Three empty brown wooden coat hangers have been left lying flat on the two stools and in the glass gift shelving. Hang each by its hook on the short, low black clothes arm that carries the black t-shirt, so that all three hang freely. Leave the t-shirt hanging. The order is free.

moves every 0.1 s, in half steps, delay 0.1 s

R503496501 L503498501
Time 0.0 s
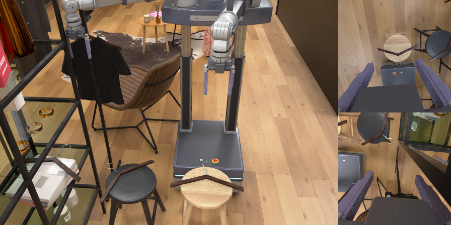C535 R385653596500600500401500511080e406591610 L538653502500600500401500511080e547591526

E490496
E465485
E433472
E410462
E407461
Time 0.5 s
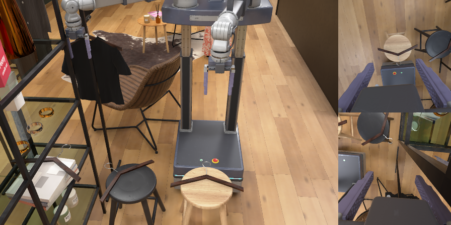C535 R385653596500600500401500511080e406591610 L538653502500600500401500511080e547591526

L501498501 E427470
hold
hold
hold
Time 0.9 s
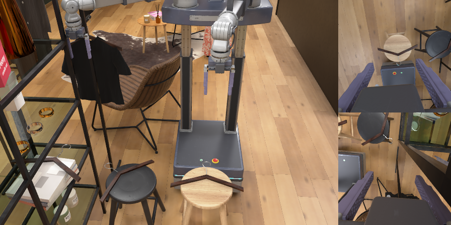C535 R385653596500600500401500511080e406591610 L538653502500600500401500511080e547591526

hold
hold
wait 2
R522496505494504499473 L519498503500498500500
R543496510485510499500 L537498504
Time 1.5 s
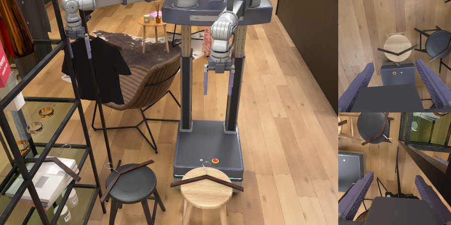C535 R385653596500600500401500511080e406591610 L538653502500600500401500511080e547591526

R557494504477516497500 L552498505500496500500
R559490489472520494500 L557498508500496500500
R546486461469524490500 L563498509500494500500
R530482441467524489500 L567498511500494500500
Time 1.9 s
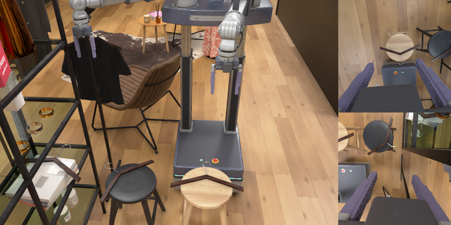C535 R395652595502599484403506522058e415591619 L547653504500600500400500509080e556591528

R512478423468526487500 L571498511500494500500
R504474413469526486500 L574498515500494500500
R498470412470526484500 L577498517500492500500
R498468415468526483500 L576498519500492500500
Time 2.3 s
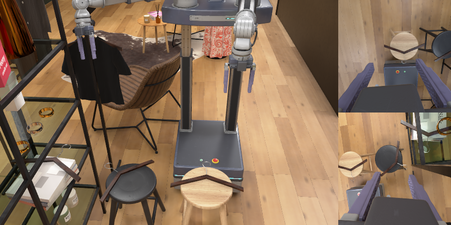C535 R397649582506594466408518534053e415591618 L559653506500600500400500505080e565591530

R498464424467526485500 L575498520500492500500
R502460433467524485500 L576498523500494500500
R504456443469524486500 L575498525500494500500
R504452450467524485500 L574498527500492500500
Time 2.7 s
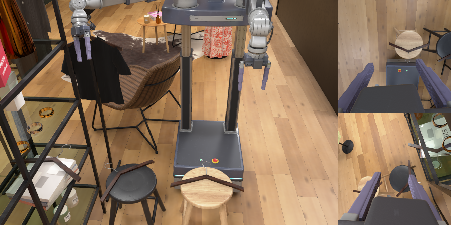C535 R397643567508584446418536544053e413591615 L574653509500600500400500500080e578591534

R504450455468526483500 L573498528500492500500
R501448457468526483500 L572498530500492500500
R496446457470524484500 L571498532500492500500
R492444457469524486500 L571498532500492500500
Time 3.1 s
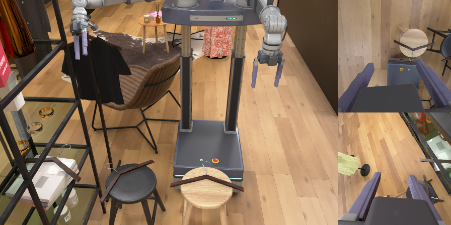C535 R397633556505568427432556547053e415591616 L590653515500600500400500494080e593591541

R487442452468524483500 L571498536500492500500
R484440450469524481500 L569498537501492498500
R479440447469524481500 L568498539501492498500
R475440445469524481500 L568498539500494500500
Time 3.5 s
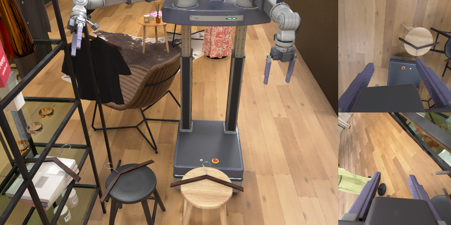C535 R395624548500553415445571545053e415591615 L601653521499600500401499489080e602591546

R475440445469524481500 L566498543500494500500
R477438446469522481500 L565498544500492500500
R478440449470522479500 L562498545500492500500
R477440451470524479500 L561498547500492500500
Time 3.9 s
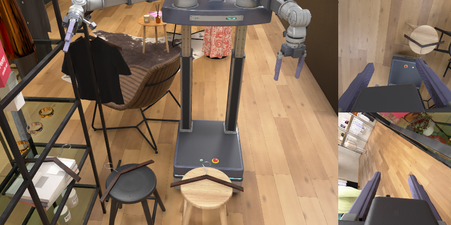C535 R390613537492536407462585536053e415591610 L614653529500600500401500484080e612591554

R479440455470524479500 L560498549501492498500
R481442460469522481500 L558498548501492498500
R482442463470522479500 L552498547500492500500
R482446463470524479500 L545498543500492500500
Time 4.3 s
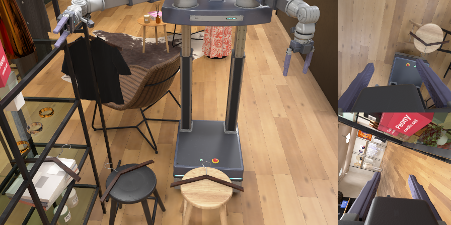C535 R385601527480517404482596521053e417591603 L627653540500600500402500478080e623591565

R482452465472522480500 L538498539500494500500
R485458469476518482500 L532498533500496500500
R487468474480514487500 L529498530500496500500
R490476481485512490500 L523498524501496498500
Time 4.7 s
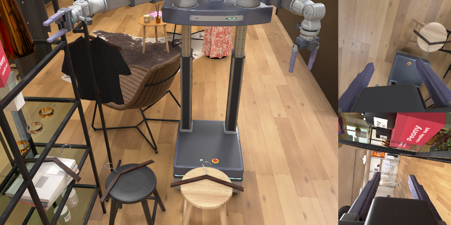C535 R382594521469505405495600507053e420591597 L633653546499600500403499475080e628591571

R494486490 L515498515
L506498506
hold
hold
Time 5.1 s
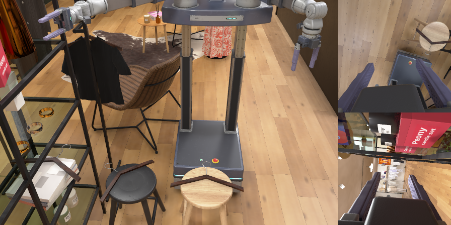C535 R380591519464500407500600500053e421591594 L636653549500600500404500473080e630591573

hold
hold
hold
R502496501
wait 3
R502500501 L501500503
R502504501 L501504503
R500510500e500512500 L502512501e501512503
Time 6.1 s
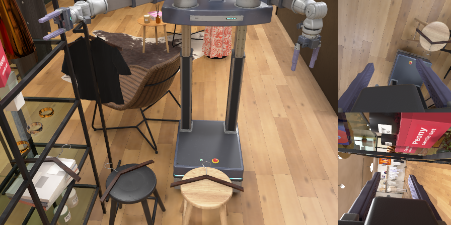C535 R380591519464500407500600500053e421591594 L636653549500600500404500473080e630591573

R500518500e500520500 L500520500e502520501
R500526500e500528500 L500528500e502528501
R502534501e502536501 L500534500e501536503
R502540501e502542501 L502542501e502542501
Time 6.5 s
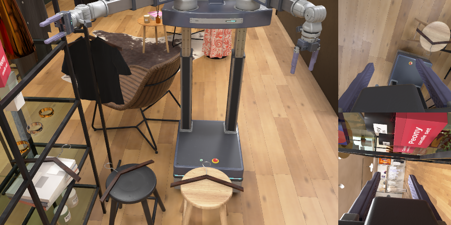C535 R380595519464500407500600500053e421594594 L636658549500600500404500473080e630594573

R502546501e502546501 L502548501e502546501
R500552500e500550500 L502554501e501550503
R500558500e500550500 L500560500e500550500
R500560500e500550500 L500560500e500550500
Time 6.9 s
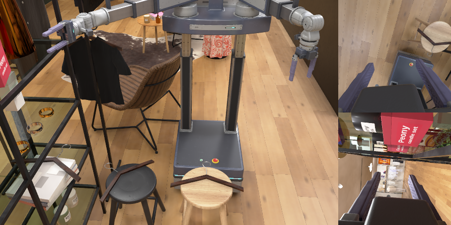C535 R380605519464500407500600500053e421603594 L637667550500600500404500473080e630603573

R502556501e502550501 L500560500e499550502
R502554501e502548501 L500560500e502548501
R502554501e502550501 L502562501e501550503
R500554500e500550500 L502562501e501550503
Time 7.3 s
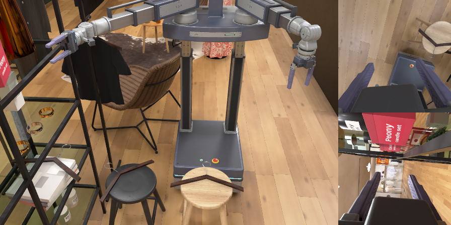C535 R380617519464502407500600502053e421616594 L636678549500600500404500473080e630616573

R500552500e500550500 L502562501e501550503
R499550502e500550500 L500560500e499550502
R501552503e502550501 L500560500e499550502
R502552501e502548501 L500560500e499548502
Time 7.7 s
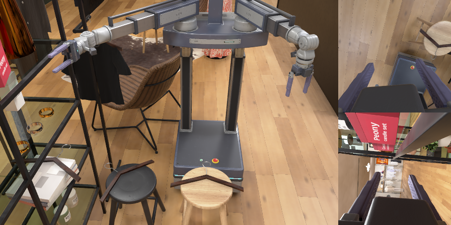C535 R380626519464501407500600502053e421623594 L636687549500600500404500473080e630623573

R502552501e503550499 L500562500e501550503
R500552500e501550498 L500562500e501550503
R500554500e500550500 L500564500e501550503
R500552500e500550500 L502560501e501550503
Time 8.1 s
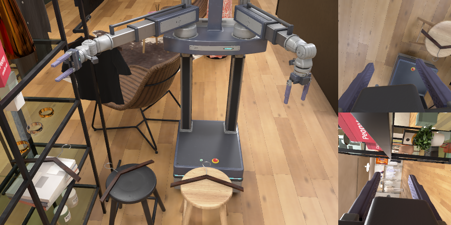C535 R380636519464502407500600502053e421633594 L636697549500600500404500473080e630633573

R502550501e502548501 L502560501e501548503
R502552501e502548501 L502562501e501548503
R502554501e502550501 L500562500e501550503
R500554500e500550500 L500562500e499550502
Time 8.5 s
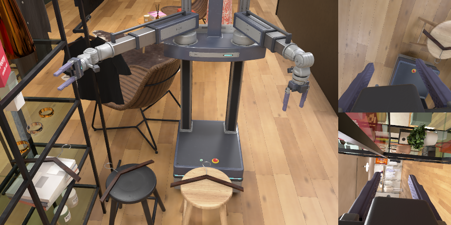C535 R380647519464502407500600502053e421646594 L637708549500600500404500473080e630646573

R500552500e500550500 L500562500e499550502
R500552500e500550500 L500562500e501550503
R502552501e502550501 L500562500e501550503
R502552501e502548501 L500560500e501548503
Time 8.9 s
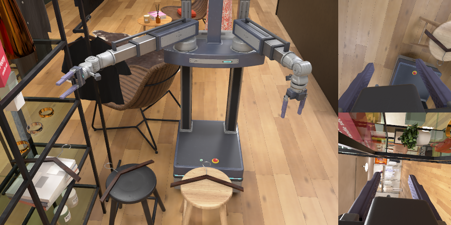C535 R380657519464502407500600502053e421656594 L636718549500600500404500473080e630656573

R502550501e502548501 L502560501e501548503
R500552500e500550500 L502562501e501550503
R500552500e500548500 L502562501e501548503
R500552500e500550500 L500562500e501550503
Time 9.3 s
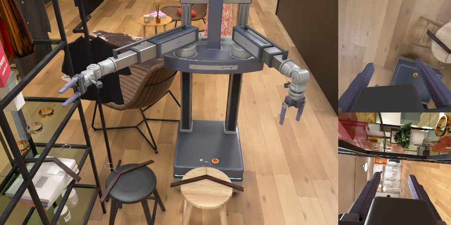C535 R380667519464502407500600502053e421666594 L637728549500600500404500473080e630666573

R501552503e502550501 L500560500e499550502
R501552503e502548501 L500560500e499548502
R500552500e502548501 L499562502e501548503
R500552500e501548498 L500560500e501548503
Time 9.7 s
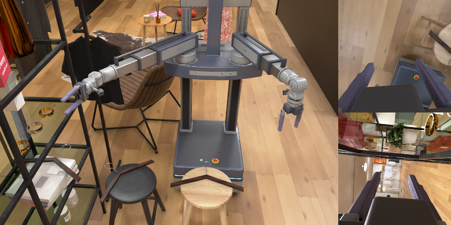C535 R380677519464502407500600502053e421676594 L637738549500600500404500473080e630676573

R500552500e501550498 L500560500e501550503
R502548501e502548501 L500556500e502548501
R502542501e502550501 L502550501e501550503
R500534500e502544501 L502542501e501544503
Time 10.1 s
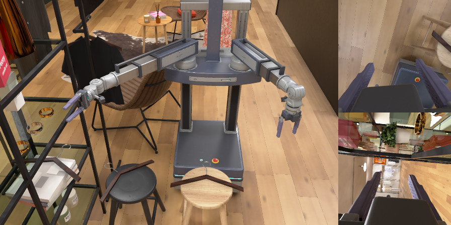C535 R380685519464501407500600501053e421683594 L636747549500600500404500473080e630683573

R500526500e500532500 L502530501e501532503
R500516500e500520500 L500518500e501520503
R502510501e502512501 L500510500e499512502
hold
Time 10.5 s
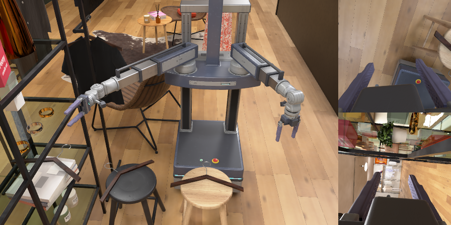C535 R380690519464500407500600500053e421690594 L637753549500600500404500473080e630690573

hold
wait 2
R500502500 L500504500
R500510500e500514500 L500512500e501514503
R500520500e500524500 L500522500e501524503
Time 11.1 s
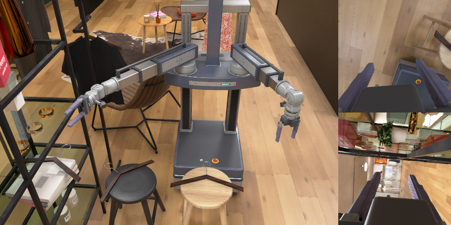C535 R380691519464500407500600500053e421691594 L637753549500600500404500473080e630691573

R500530500e502532501 L500532500e501532503
R502538501e502540501 L502540501e501540503
R502546501e502546501 L502548501e501546503
R502554501e502550501 L502556501e501550503
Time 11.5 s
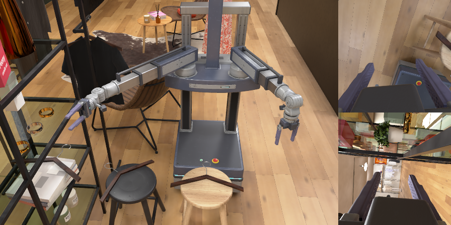C535 R380697519464500407500600500053e421696594 L636759549500600500404500473080e630696573

R500562500e500550500 L500562500e499550502
R500558500e500550500 L500562500e499550502
R499556502e500550500 L500562500e499550502
R499552502e500550500 L500560500e501550503
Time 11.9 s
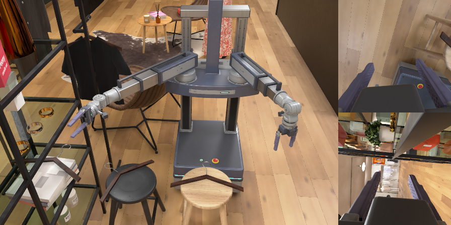C535 R380709519464502407500600502053e421709594 L637770549500600500404500473080e630709573

R500554500e500548500 L500562500e501548503
R502552501e503548499 L500562500e501548503
R502552501e503550499 L500562500e501550503
R502552501e502548501 L500562500e501548503
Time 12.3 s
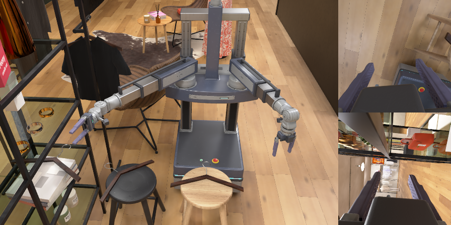C535 R380718519464502407500600502053e421716594 L637779549500600500404500473080e630716573

R500552500e501548498 L500562500e501548503
R500552500e501550498 L500562500e501550503
R500552500e500548500 L499562502e501548503
R500552500e500548500 L499562502e501548503
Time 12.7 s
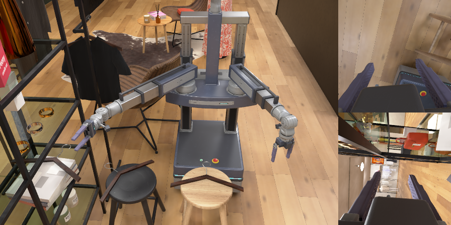C535 R380728519464502407500600502053e421726594 L637789549500600500404500473080e630726573

R500554500e500550500 L502562501e501550503
R500552500e502548501 L502562501e502548501
R502552501e502548501 L500562500e502548501
R502550501e502550501 L500560500e499550502
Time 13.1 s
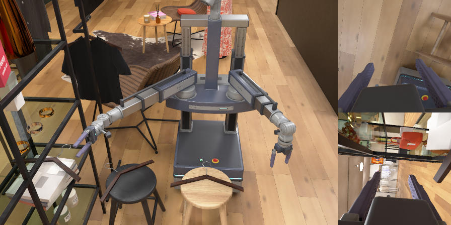C535 R380739519464502407500600502053e421739594 L637800550500600500404500473080e630739574

R500552500e502550501 L500562500e500550500
R500554500e500550500 L500562500e502550501
R500552500e500550500 L500562500e501550503
R502550501e502550501 L500560500e502550501
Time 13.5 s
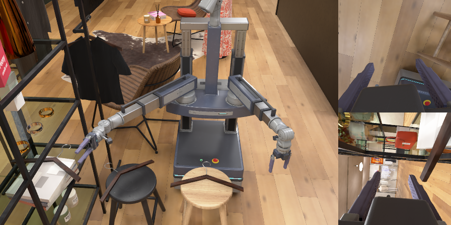C535 R380749519464502407500600502053e421749594 L636810550500600500404500473080e630749573

R500550500e502550501 L500560500e501550503
R500552500e500550500 L500560500e501550503
R500552500e500550500 L500560500e501550503
R502548501e502550501 L500556500e501550503
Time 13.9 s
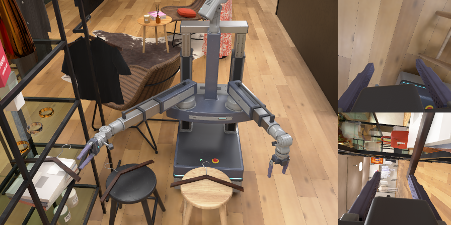C535 R380757519464501407500600501053e421756594 L636819549500600500404500473080e630756573

R502540501e502550501 L500548500e501550503
R500530500e502540501 L502538501e501540503
R500522500e500526500 L502524501e501526503
R499510502e500512500 L500512500e501512503
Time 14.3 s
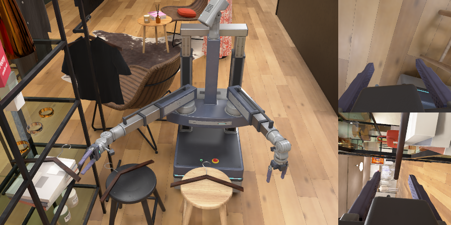C535 R380766519464500407500600500053e421766594 L636828549500600500404500473080e630766573

L500502500
hold
hold
R493496483500500500496 L500498500
R485496465498500499492
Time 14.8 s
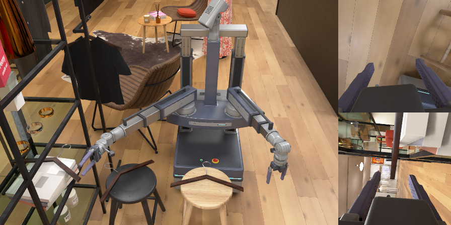C535 R380768519464500407500600500053e421767594 L637830549500600500404500473080e630767573

R479494450
R479494447498502499488
R481494447499502502500
R483494448
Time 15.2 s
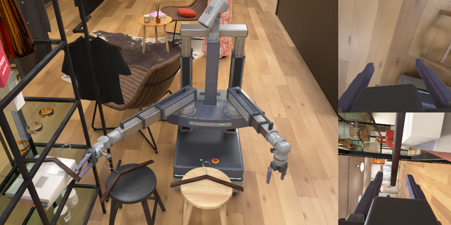C535 R377767511464499407500600499041e417767587 L636830549500600500404500473080e630767573

R484494455499500502497
R488496464
R494496478
hold
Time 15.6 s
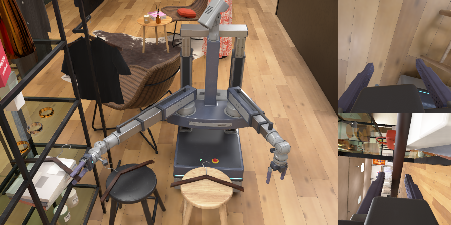C535 R373767501463498407499600498038e414767577 L636830549500600500404500473080e630767573

hold
R501498503500500500462
hold
hold
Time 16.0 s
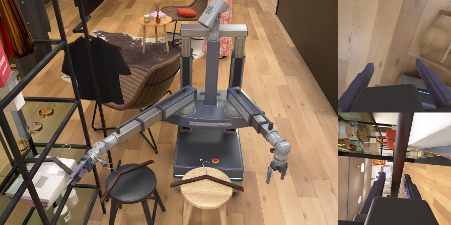C535 R373766501463498407499600498025e414767577 L636830549500600500404500473080e630767573

R500498500
hold
hold
hold
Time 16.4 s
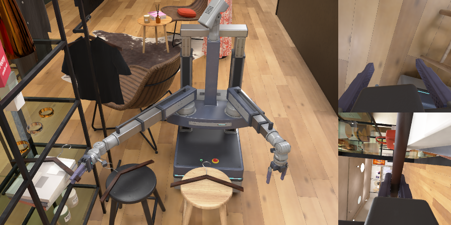C535 R373767501463498407499600499011e414767577 L636830549500600500404500473080e630767573

hold
R500492500 L500494500
R500478500e500482500 L500480500e501482503
R500462500e500464500 L500464500e501464503
R502452501e500454500 L502452501e501454503
R502452501e500454500 L502454501e501454503
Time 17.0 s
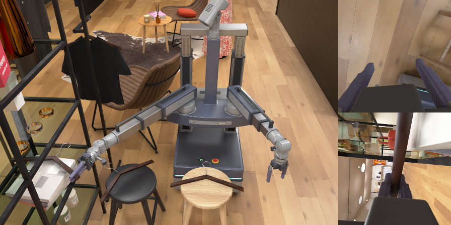C535 R373761501463498407500600498011e413762577 L636825549500600500404500473080e630762573

R502466501e500468500 L500466500e501468503
R500482500
L500496500
hold
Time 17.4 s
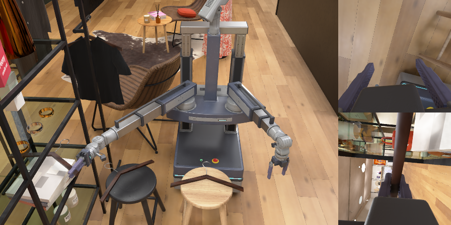C535 R373757501463498407500600498011e414758577 L636820549500600500404500473080e630758573

hold
hold
R526500498501492498500
R554502497502482496500
R577506496505474498500
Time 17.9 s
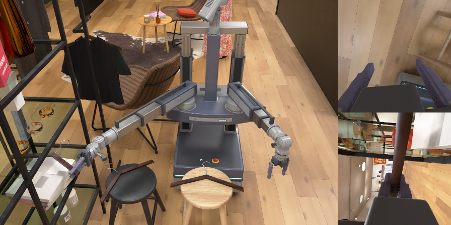C535 R376757500466498406501600498011e414758577 L637821549500600500404500473080e630758573

R586512497508470502500
R595518497511468504500
R606522498512466507500
R615520499512466507500
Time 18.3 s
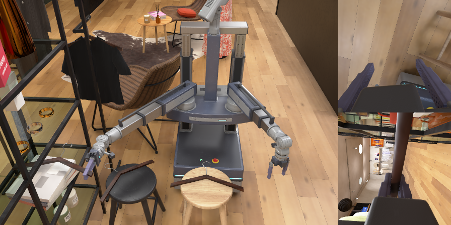C535 R393760500486503401500600503011e418758579 L637821549500600500404500473080e630758573

R624516499511466506500
R626512498508468507500
R629508497506468506500
R629506497504468505500
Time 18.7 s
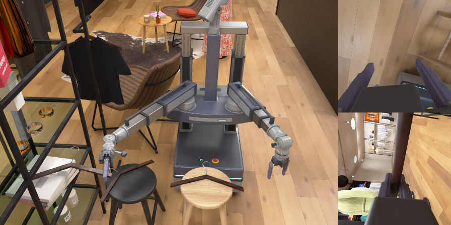C535 R417763499508508401495600508011e427758580 L637821549500600500404500473080e630758573

R629506497504470505500
R626508498504474505500
R624510497507478504500
R615518494513484498500
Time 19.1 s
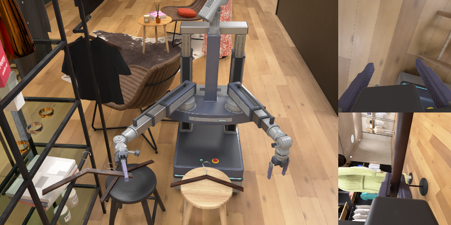C535 R442765499526511404492599509011e439758579 L637821549500600500404500473080e630758573

R602526492517490489500
R570528493523496483500
R543528496522500480500
R519522499520502484500
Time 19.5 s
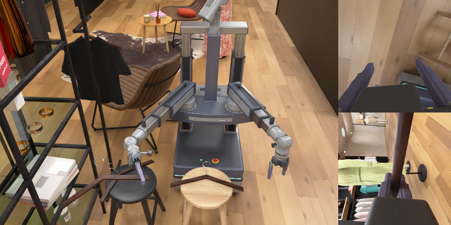C535 R460771497533520408502597522011e452758576 L637821549500600500404500473080e630758573

R511516501516502488500
R504508502508502493500
hold
hold
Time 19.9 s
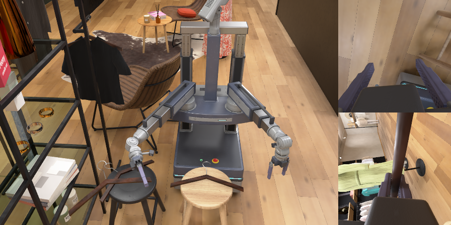C535 R461773497534524409509595529011e453758576 L637821549500600500404500473080e630758573

hold
hold
hold
R498498499
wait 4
R500494500 L500494500
R500488500 L500488500
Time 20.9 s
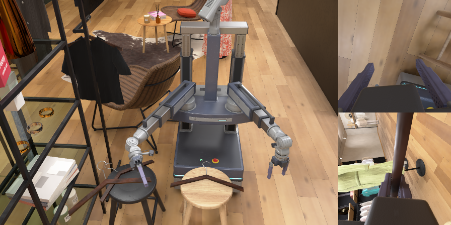C535 R461773497534524409509595529011e453758575 L637821549500600500404500473080e630758573

R502480501e500482500 L500480500e501482503
R501474503e500476500 L499474502e501476503
R499466502e500470500 L499468502e501470503
R500460500e498462499 L500460500e501462503
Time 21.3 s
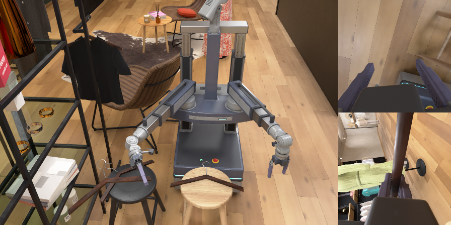C535 R461770497534524409509595529011e453755575 L637818549500600500404500473080e630755573

R500452500e498456499 L500452500e502456501
R500446500e500452500 L500446500e502452501
R500440500e499450502 L502440501e501450503
R500434500e499450502 L500434500e501450503
